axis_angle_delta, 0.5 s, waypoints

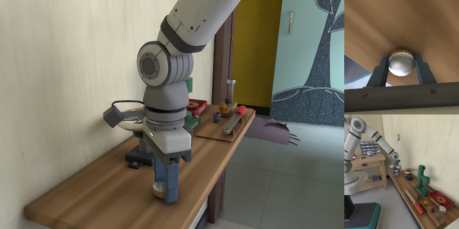R 558 69 18, 0 1 -100, 93 -37 0, 43. Camera 214 382 314, 68 -66 -32, -69 -72 0

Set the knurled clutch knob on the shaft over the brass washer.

position: 0.2 -0.1 2.0; rotation: -0.01 0.00 1.00 5.2; gripper: 3.3
